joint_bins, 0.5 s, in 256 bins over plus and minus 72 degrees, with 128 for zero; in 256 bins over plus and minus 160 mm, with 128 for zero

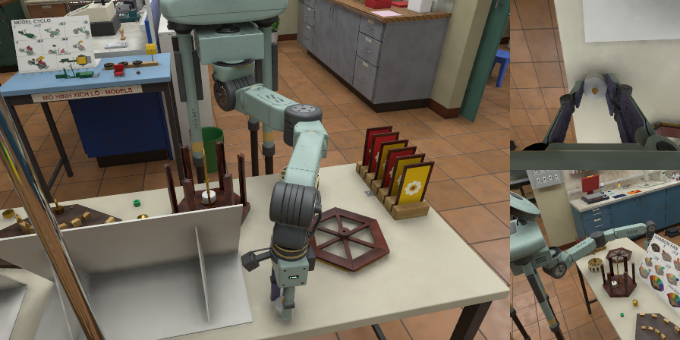R joints -23 93 86 51 88 94 67, 904 -41 28, 0 -5 -100, -100 8 0, 36. Torso joints 601. Base. Camera 1348 -186 644, -82 18 -54, 23 97 -3

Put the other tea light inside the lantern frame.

129 133 126 125 126 133 129 68 128 128 128 128
